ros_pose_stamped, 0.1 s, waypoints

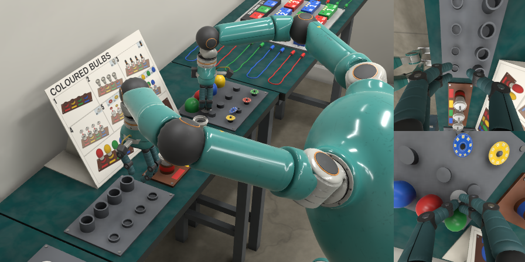R 583 -250 23, 1 0 -100, -49 87 0, 0, tips 0 -9 146, 12 7 147, -12 6 146. L 532 234 107, -1 0 -100, 100 -2 -1, 26, tips 0 22 146, 12 -21 147, -12 -21 146. Base. Camera -173 1337 1143, 36 -74 -57, -89 -45 2
right_pose: {position: {x: 0.5831, y: -0.2501, z: 0.0231}, orientation: {x: -0.252, y: 0.968, z: 0.000, w: 0.006}}
right_gripper: {position: 0.0000}
right_thumb: {thumb_x: 0.0000, thumb_y: -0.0088, thumb_z: 0.1456}
right_index: {index_x: 0.0115, index_y: 0.0074, index_z: 0.1474}
right_middle: {middle_x: -0.0115, middle_y: 0.0058, middle_z: 0.1456}
left_pose: {position: {x: 0.5315, y: 0.2337, z: 0.1073}, orientation: {x: -0.714, y: -0.701, z: 0.002, w: 0.004}}
left_gripper: {position: 0.0256}
left_thumb: {thumb_x: 0.0000, thumb_y: 0.0220, thumb_z: 0.1460}
left_index: {index_x: 0.0115, index_y: -0.0207, index_z: 0.1467}
left_middle: {middle_x: -0.0115, middle_y: -0.0206, middle_z: 0.1463}
base: {forward: 0.0000, left: 0.0000, turn_left: 0.000}

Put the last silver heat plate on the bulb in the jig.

right_pose: {position: {x: 0.5826, y: -0.2490, z: 0.0652}, orientation: {x: -0.249, y: 0.969, z: 0.002, w: 0.006}}
right_thumb: {thumb_x: 0.0000, thumb_y: -0.0044, thumb_z: 0.1440}
right_index: {index_x: 0.0115, index_y: 0.0025, index_z: 0.1456}
right_middle: {middle_x: -0.0115, middle_y: 0.0063, middle_z: 0.1468}
left_pose: {position: {x: 0.5315, y: 0.2337, z: 0.1073}, orientation: {x: -0.714, y: -0.700, z: 0.003, w: 0.011}}
left_gripper: {position: 0.0262}
left_thumb: {thumb_x: 0.0000, thumb_y: 0.0221, thumb_z: 0.1460}
left_index: {index_x: 0.0115, index_y: -0.0216, index_z: 0.1466}
left_middle: {middle_x: -0.0115, middle_y: -0.0217, middle_z: 0.1472}
base: {forward: 0.0000, left: -0.0004, turn_left: 0.000}
